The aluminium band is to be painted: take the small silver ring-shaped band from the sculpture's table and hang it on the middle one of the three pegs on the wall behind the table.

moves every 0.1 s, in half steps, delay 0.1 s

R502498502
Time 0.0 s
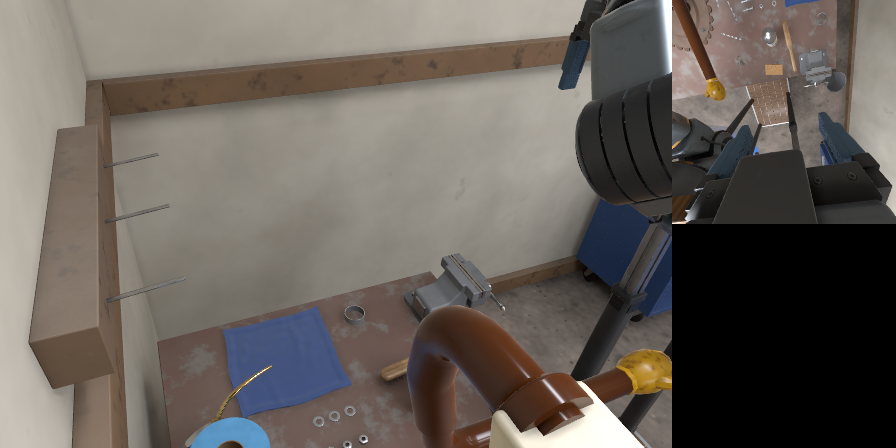C537 R598571427501600500463500593094e572548349

hold
R497500509502500498500
R487504520503500493500
R477512534507498491500e486516510
R467520546508498487500e484520511
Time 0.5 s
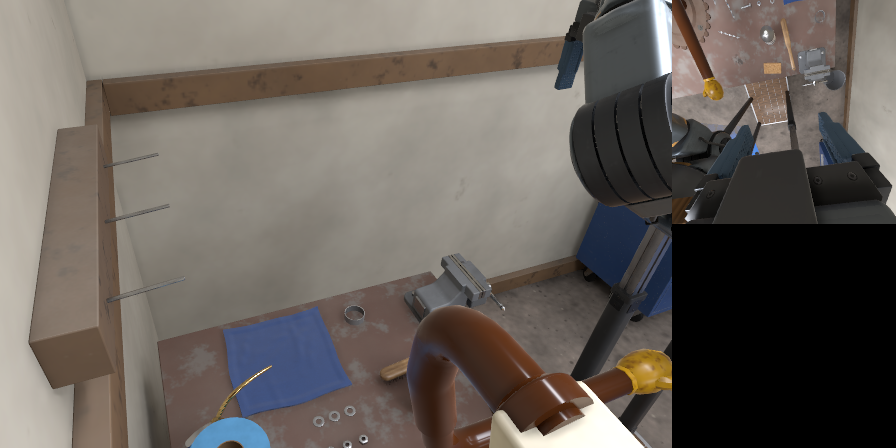C537 R597572429503600501463500593094e571550350

R457528558512496484500e477528518
R445538570513494482500e472538525
R432550578513494482500e468544530
R421568586514494484500e467548534
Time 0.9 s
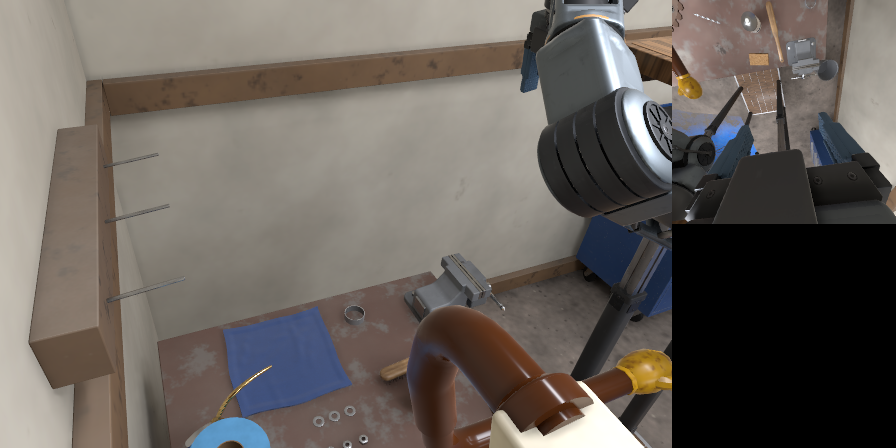C537 R587579441516598509460498592094e566556355

R413586589514492484500e466554538
R405606591512490486500e466560542
R401628587511488490500e467564548
R400648579507488495500e471566547
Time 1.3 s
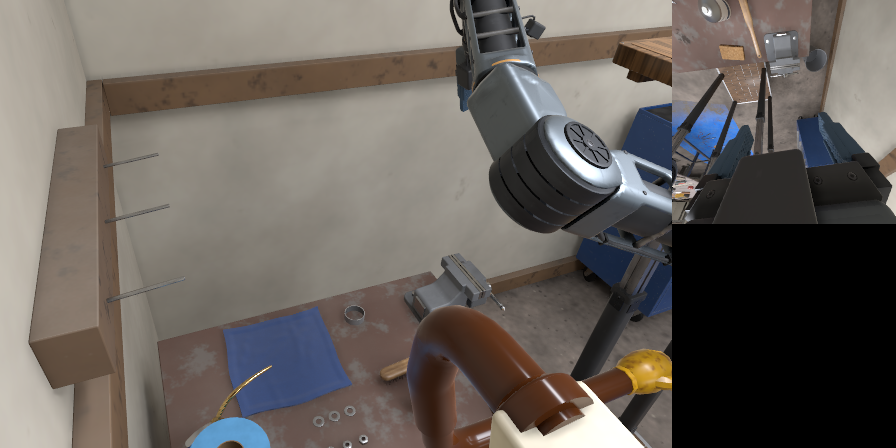C537 R566601462528594519454497588094e557571366

R400670569504490499500e475570547
R406684556501490504500e480570548
R411692539497492509500e484570549
R420696521494496513500e488570549
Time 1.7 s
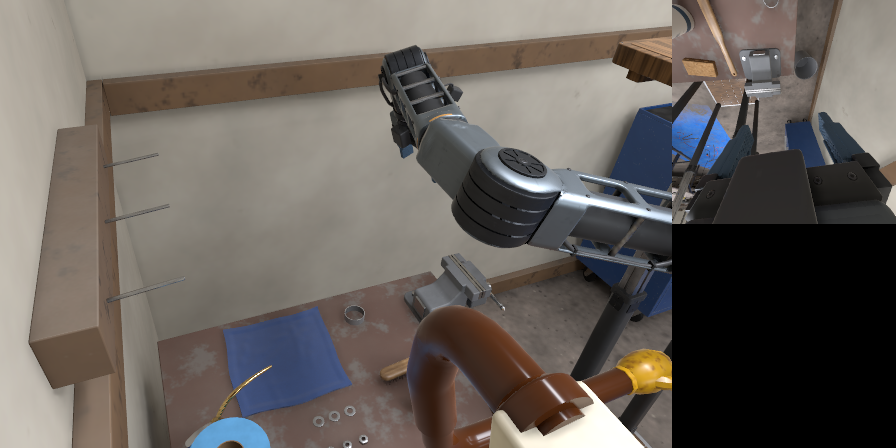C537 R547635476529593522448496585094e553582375

R428694504493500517500e491566546
R436686490489504520500e497560543
R443674477487508520500e499556545
R454654469487510520500
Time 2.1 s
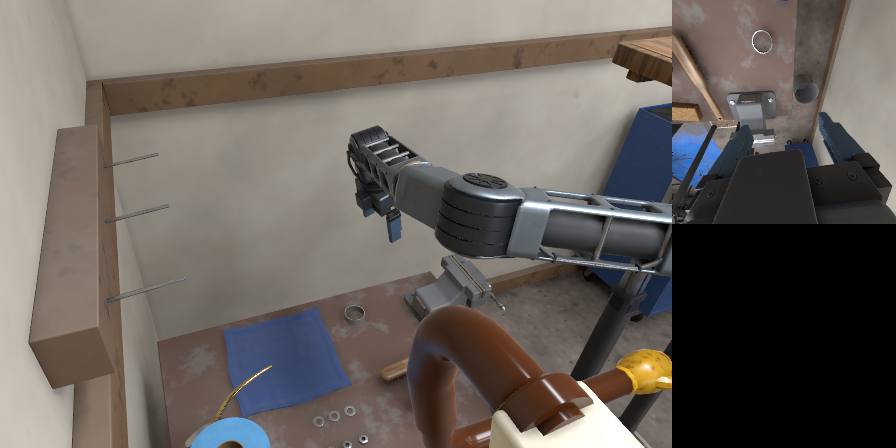C537 R530682477518597514449497586094e552600389

R460634464487510520500e503548532
R466612465489512518500e505538530
R472590468490512516500e505530528
R479570471492510513500e503528520
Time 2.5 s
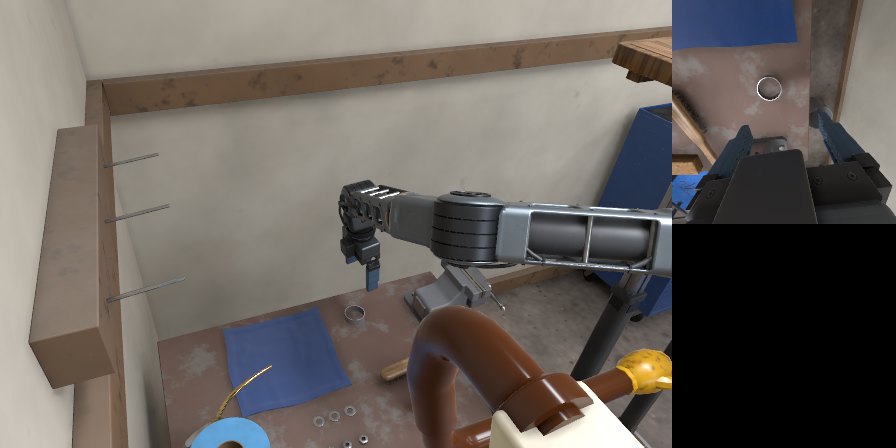C537 R522708470507600505457498590094e552608394

R484546478493508509500e504518513
R494526487495504507500
R499508494
R502498498
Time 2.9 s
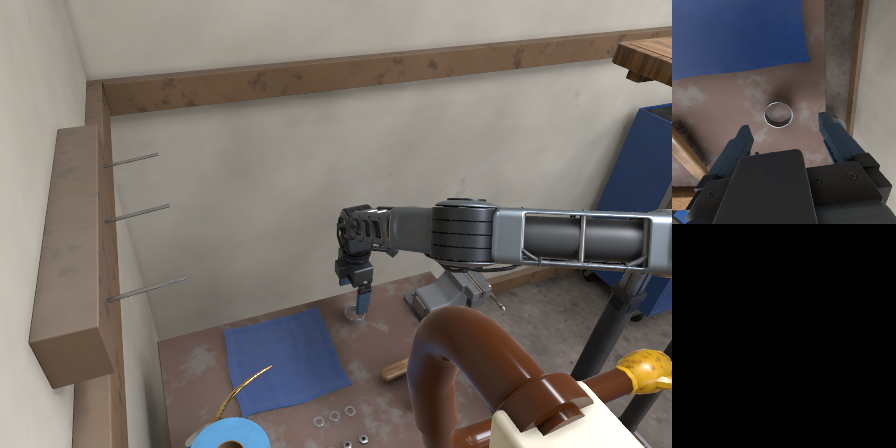C537 R519720466500600500462500593094e553612397

R502496498500500500500
R502496500
R502496500500500500493
R504504497
R507516493
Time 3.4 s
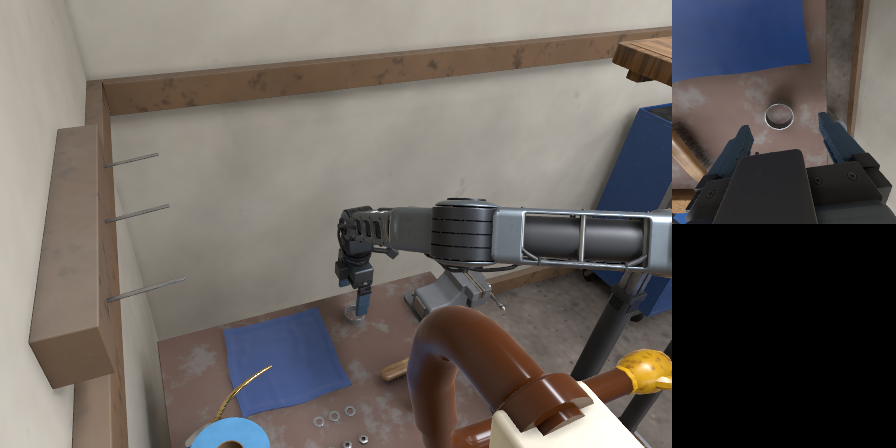C537 R519720465500600500462500593094e553612397

R511532490
R509542492500500500493
R507542495
R504534497500502500493
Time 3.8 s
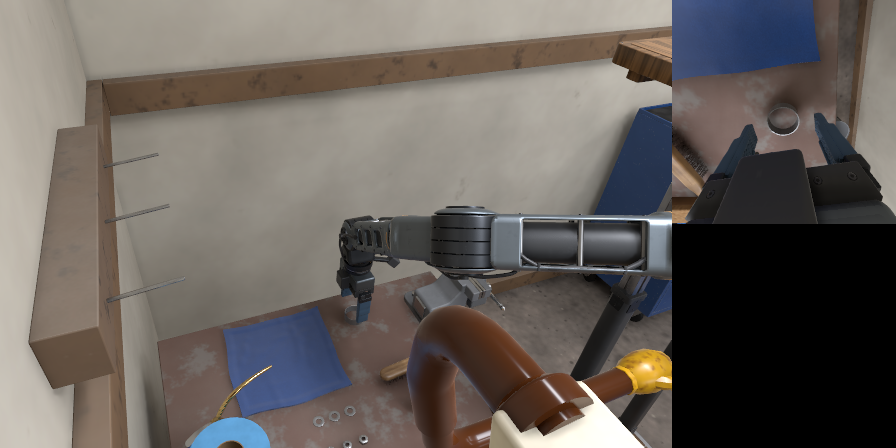C537 R520729464500600500462500593081e554618398

R502524500
R502514500500500502496
R504506499
hold
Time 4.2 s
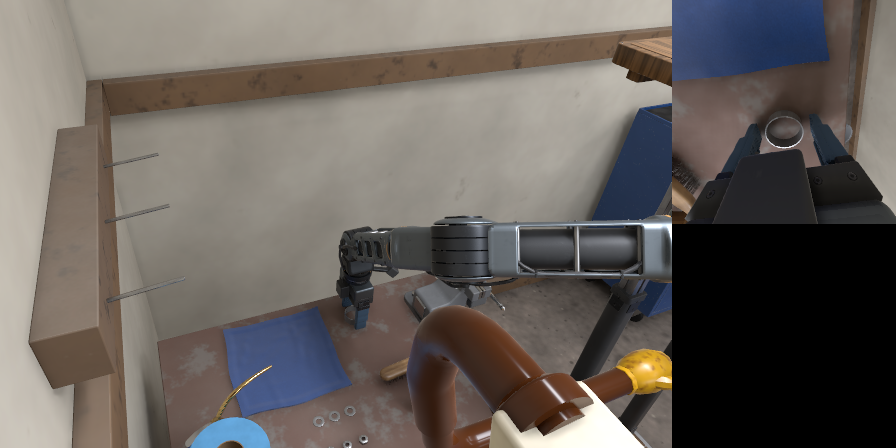C537 R520734463500600500463500593070e555621399

hold
R502496500500500500493
hold
R502496500502500500493
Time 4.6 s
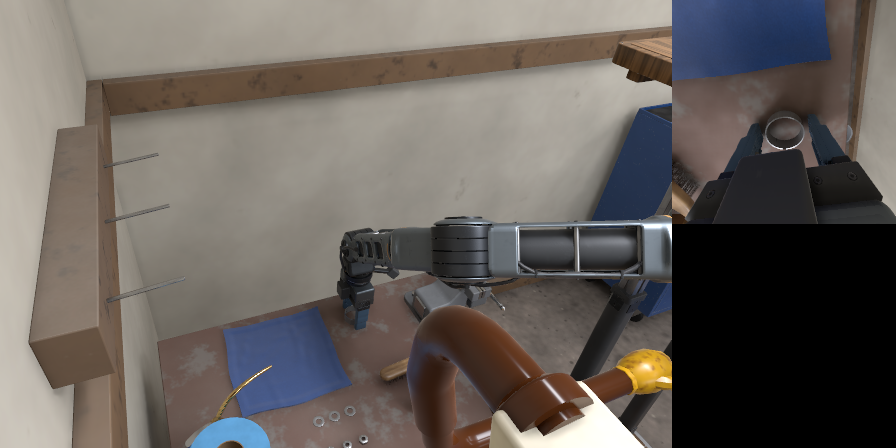C537 R520734463500600500463500593063e555622399

hold
R502496500500500500493
hold
R502496500500500500493
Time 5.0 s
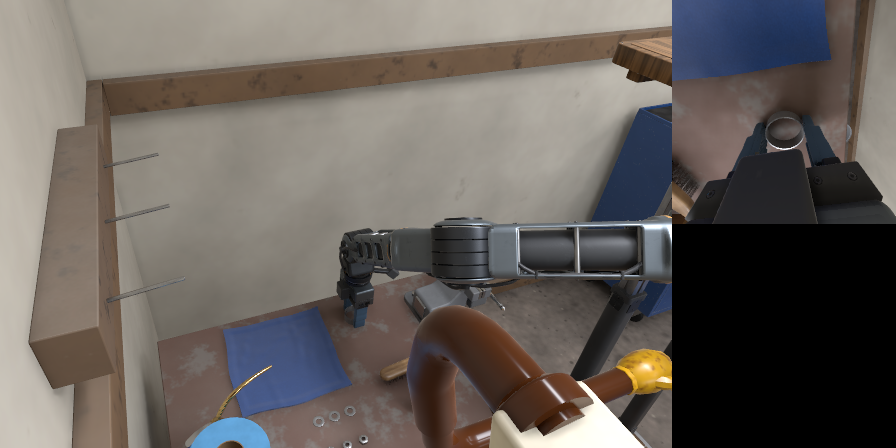C537 R520734464500600500463500593051e555622398

hold
R502496500500500500493
R502496500500500500504
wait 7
R504494499
hold
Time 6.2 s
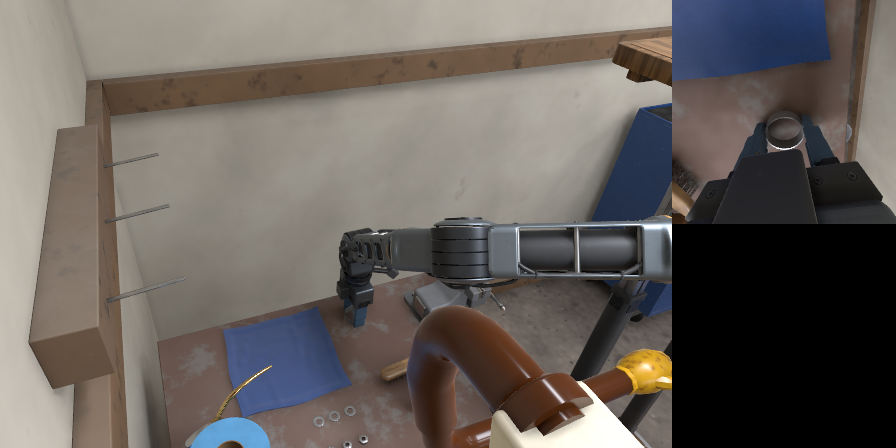C537 R520734464500600500463500593050e555622398

hold
R502492500
R502474498
R501454496
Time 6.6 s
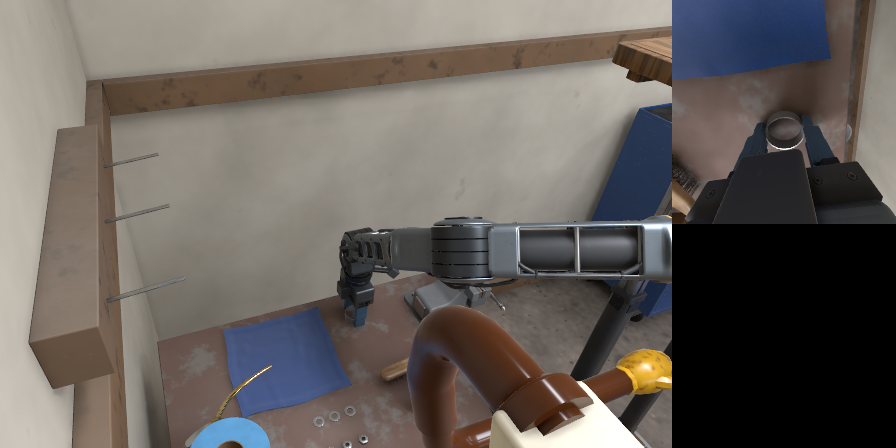C537 R520734464500600500463500593050e555621398

R498434490499500504500
R496418487497500507500
R490406477494500513500
R485400470491498518500
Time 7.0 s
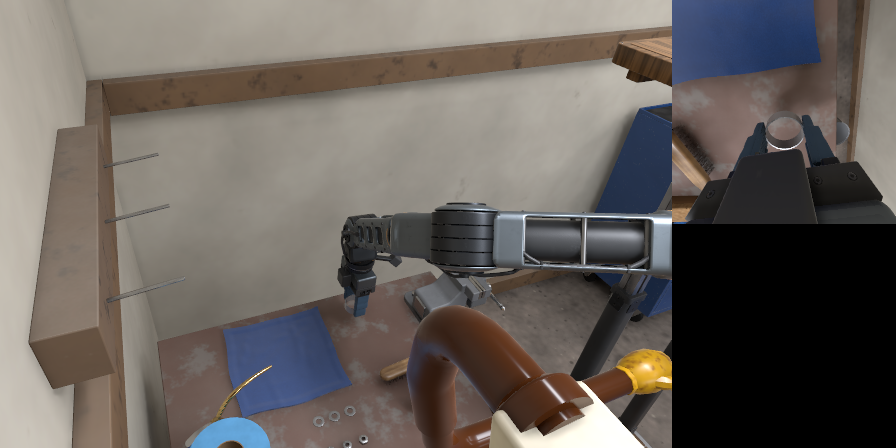C537 R520721462497600500463499593050e552610394

R482398464489498522500
R479400457488500524500e503420467
R474402454488500526500e506432461
R472402452488500526500e507442458
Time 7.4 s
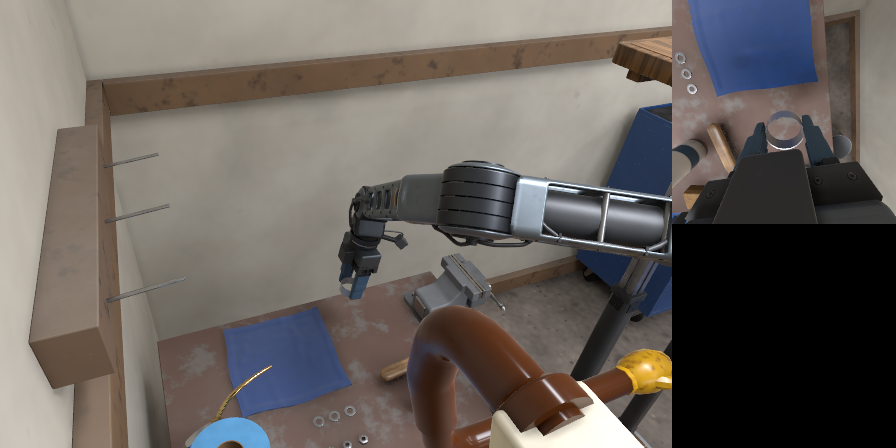C537 R515700454481598493463500593050e552591388

R471404450486500529500e507456456
R469406444485498531500e508462452
R467406445485498533500e508470452
R466406443485500533500e511466456
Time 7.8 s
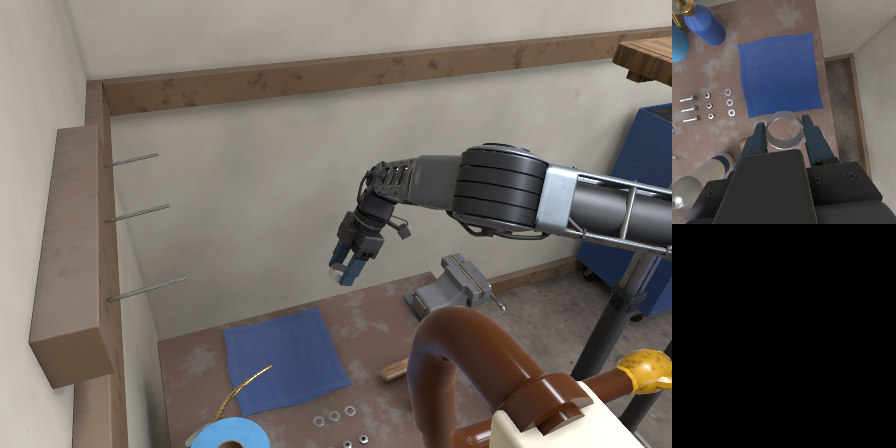C537 R508679443461591484463500593050e554580378

R466408443485500533500e513470453
R464408441485498533500e511482454
R462412439485498533500e510490452
R462410439485500533500e510494452
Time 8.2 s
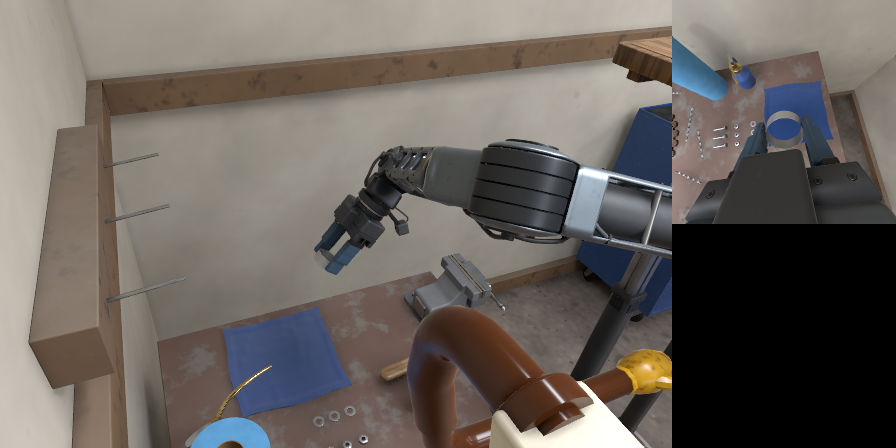C537 R499660431440576476462500593050e556574367

R462410439485500533500e514484459
R460410440485498535500e516482459
R458412440485500533500e514490461
R455412438485500531500e516480465
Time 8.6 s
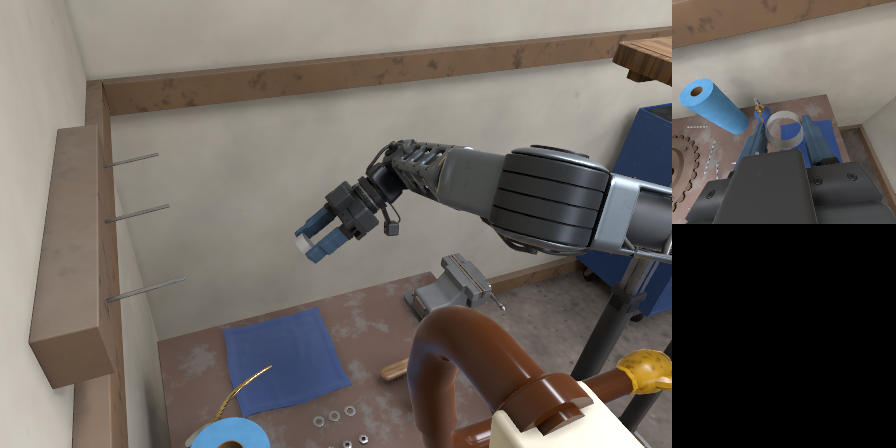C537 R490641418423556469462500593050e559570357

R455414438487498531500
R456414442489500530500
R454416443488500528500e517488469
R452418441488500526500e514504461
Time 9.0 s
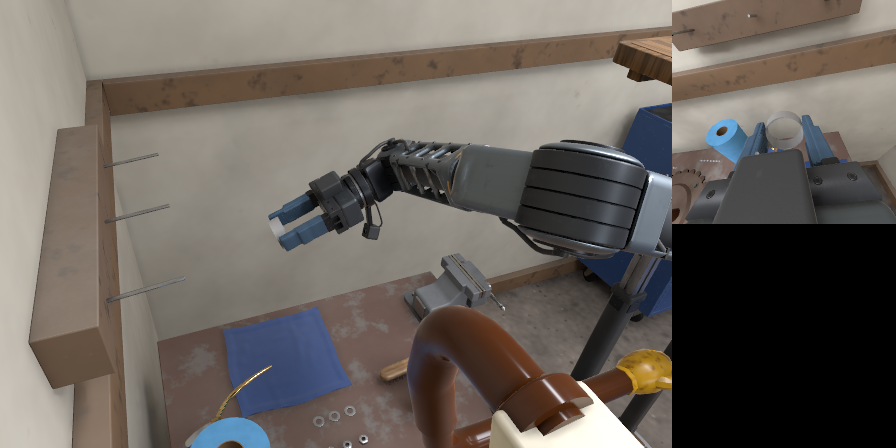C537 R479622405413534464462500593050e563564350

R448420444490500524500e512498472
R447422448489500522500e512488484
R450434458493500517500
R458448468496500513500
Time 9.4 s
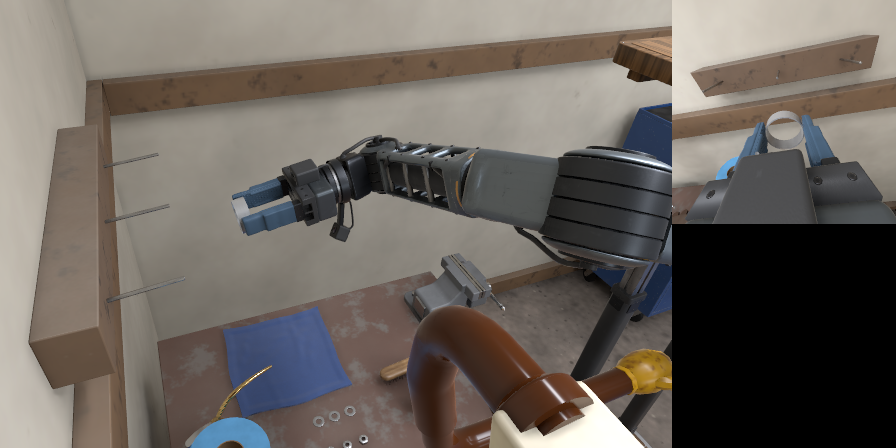C537 R467606393409515462462500592050e566563344

R468464479
R478476487
R491486493
R500494498
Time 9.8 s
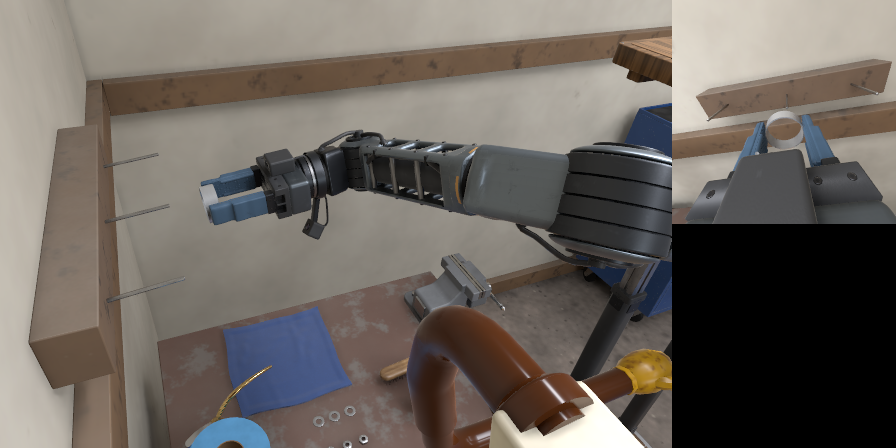C537 R458597388408510462462500592050e567562344

hold
hold
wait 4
R505496503
hold
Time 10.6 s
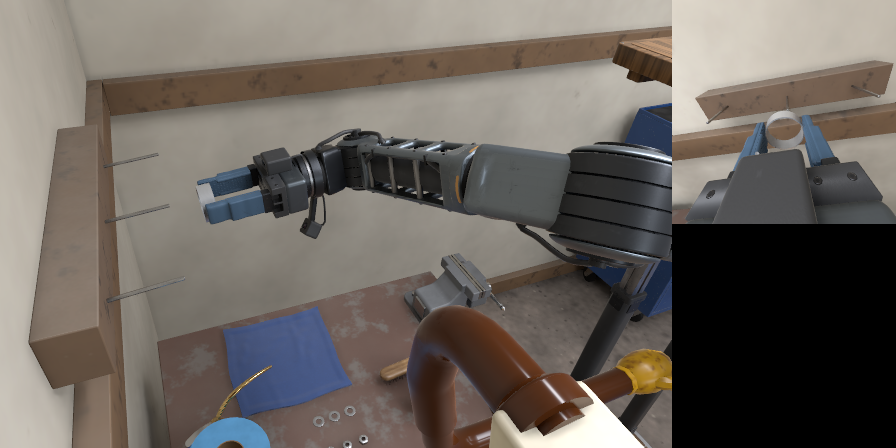C537 R458598388408510462462500592050e567562344

R502496502
hold
R496496499
R481496497500502500500
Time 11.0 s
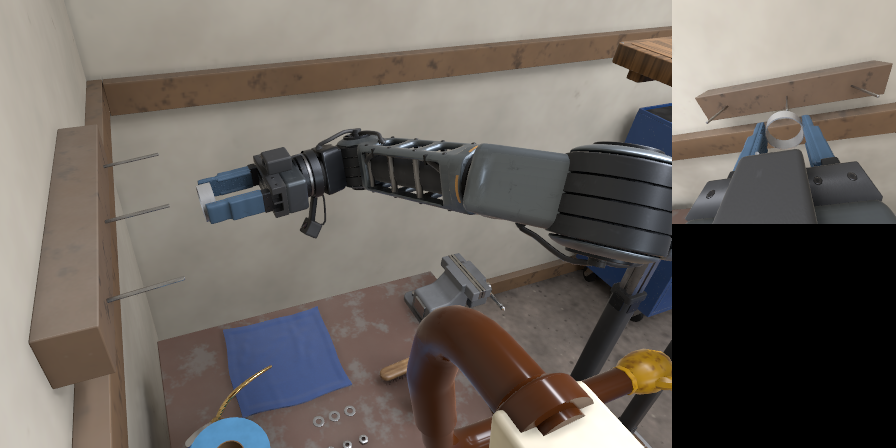C537 R458598388408510462462500592050e567562344

R466498493
R458500489500504498500
R453500487
R448502482
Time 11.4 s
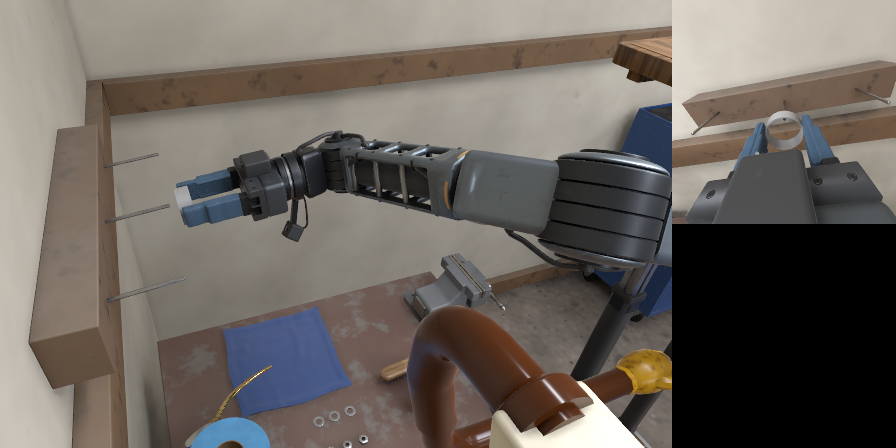C537 R450598386407511464463500593050e565564345

R450508480
R457510483
R469510487
R480512491
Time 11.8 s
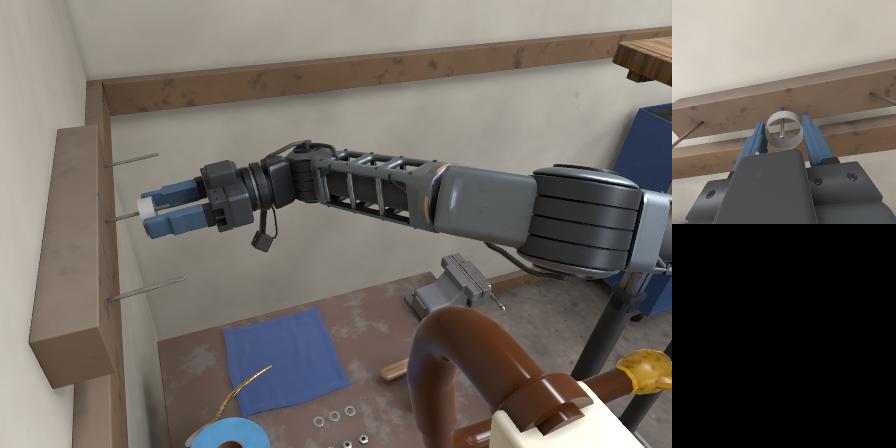C537 R439601382407511464464500593050e562570348

R489512496
R498508498
R502502500
hold
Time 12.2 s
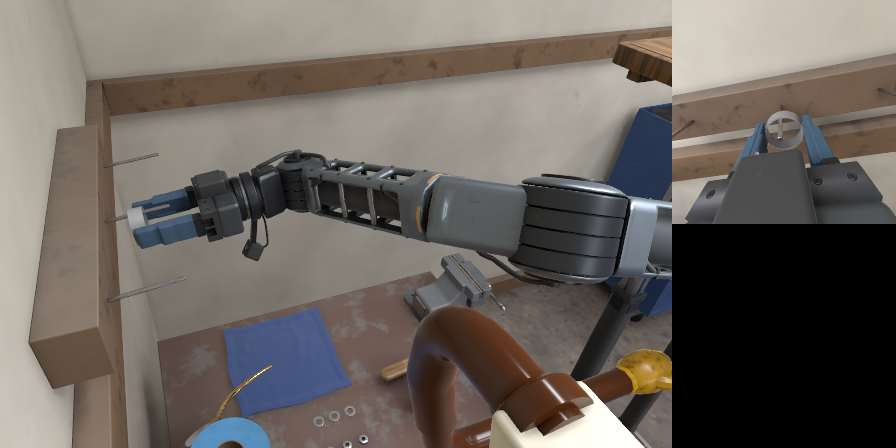C537 R436604381407510464464500593050e561573349

hold
R502498502500500500516
hold
hold
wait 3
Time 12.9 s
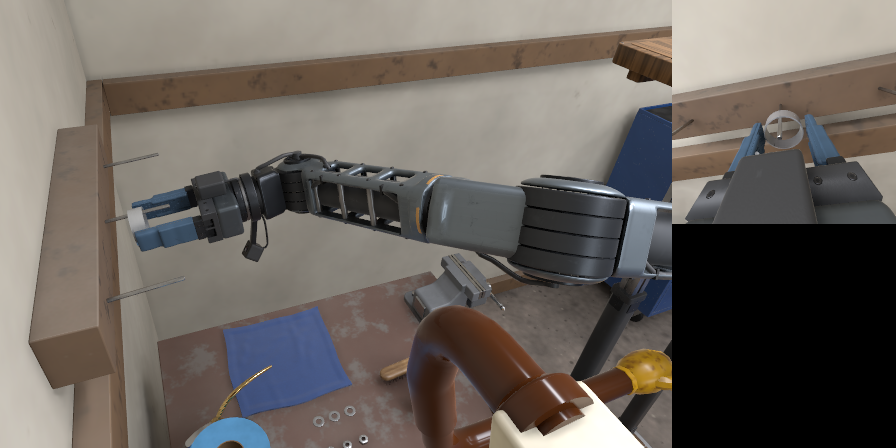C537 R436604381407511464464500593062e561573349

R504494499
hold
R515494506500500500528
R537492514
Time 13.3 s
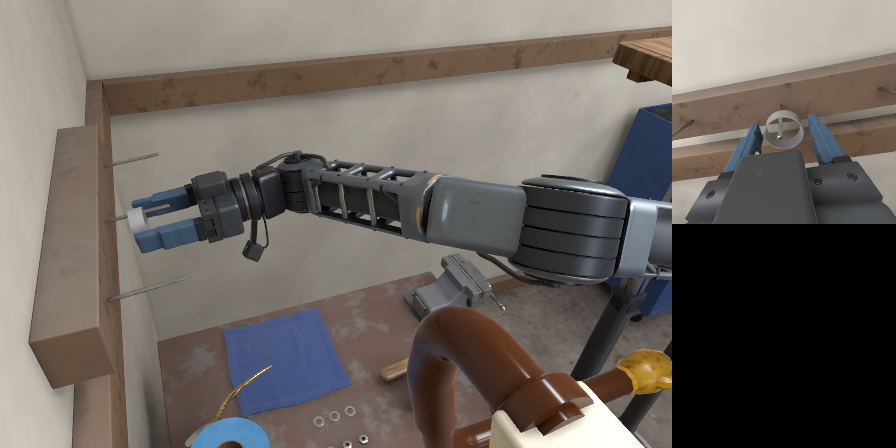C537 R437604381407511464464500593070e561573349

R561488524
R580488531
R587486534
R585488535
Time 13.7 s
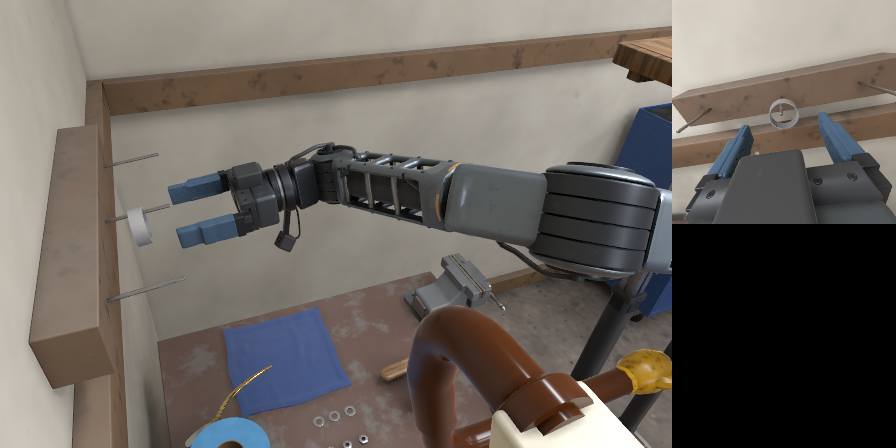C537 R451602387407511464464500593094e564568345

R574488528
R557490523
R537492514
R517496507
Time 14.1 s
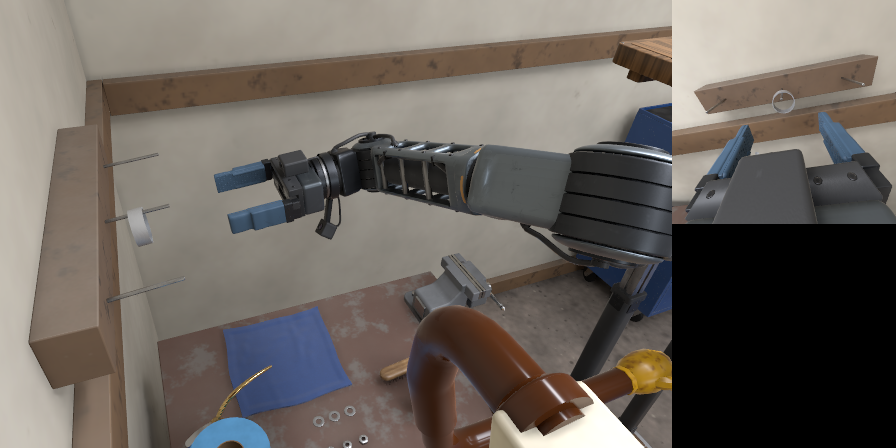C537 R465600392407511464464500593094e568561343

hold
hold
hold
hold
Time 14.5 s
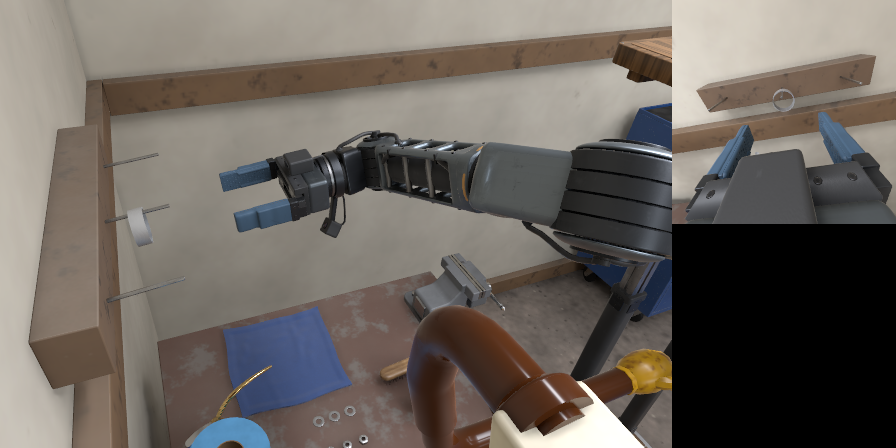C537 R465600392407511464464500593094e568561343

hold
hold
hold
hold
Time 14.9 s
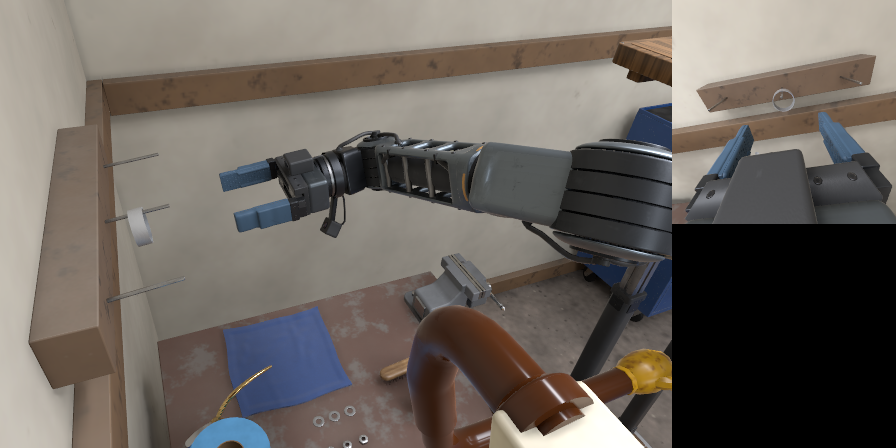C537 R465600392407511464464500593094e568561343

done
